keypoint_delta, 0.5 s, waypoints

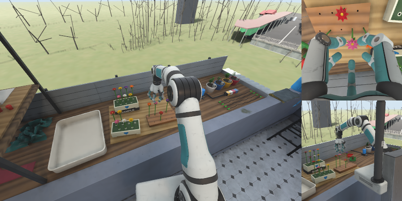R 45 616 707, -1 100 0, -75 0 66, 51, tips 0 -33 146, 32 -10 146, 20 27 146, -20 27 146, -32 -10 146. Base. Camera 865, 0 67 74, 100 0 0

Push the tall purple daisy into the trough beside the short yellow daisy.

R590516536507500501493500499i500500500m501501500r500500500l500500500 B500500500
